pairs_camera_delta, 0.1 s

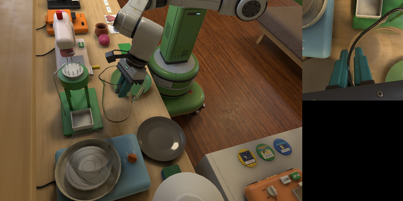R -104 -29 710, -43 72 55, -55 -69 47, 11. Camera 733, 14 -62 -77

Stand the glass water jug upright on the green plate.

position x=+4 y=-16 z=-20 rotation rx=+0.5 ry=-0.4 rz=+0.2 grip=-11
